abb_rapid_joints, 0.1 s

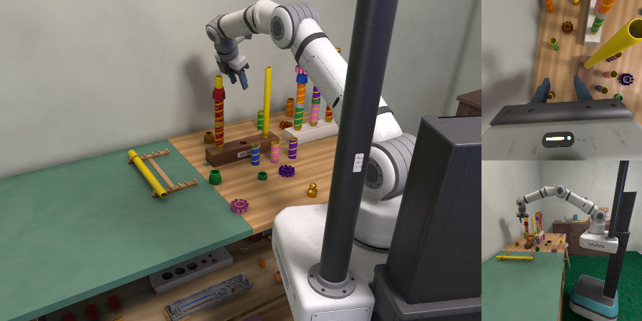R joints -23 54 55 -28 64 -90, 782 207 1023, 31 -32 -89, -82 -57 -8, 47. Torso joints 531. Base. Camera -639 410 1547, 85 -13 -50, -14 -99 1
MoveAbsJ [-23.1,54.3,54.7,-27.8,63.7,-89.7], vmax, fine, tool0;
g_MoveTo 47.2;
Set_torso [531.3];
Set_base [0.0,0.0,0.0];

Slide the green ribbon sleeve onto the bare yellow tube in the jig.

MoveAbsJ [-20.9,59.4,52.9,-36.2,56.2,-88.6], vmax, fine, tool0;
